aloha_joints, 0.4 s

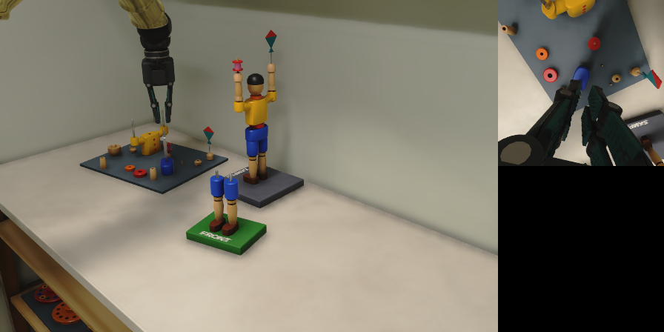R joints 128 18 28 83 -39 -59 -12, 865 -183 172, -1 -1 -100, 65 -76 0, 14. Torso joints 581. Base. Camera -172 -1106 598, 78 49 -39, 52 -85 -3
[2.238, 0.307, 0.484, 1.445, -0.676, -1.023, -0.210, 0.13, 0.581, 0.000, 0.000, 0.000]

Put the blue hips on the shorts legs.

[2.220, 0.294, 0.483, 1.433, -0.669, -1.001, -0.189, 0.13, 0.581, 0.000, 0.000, 0.000]
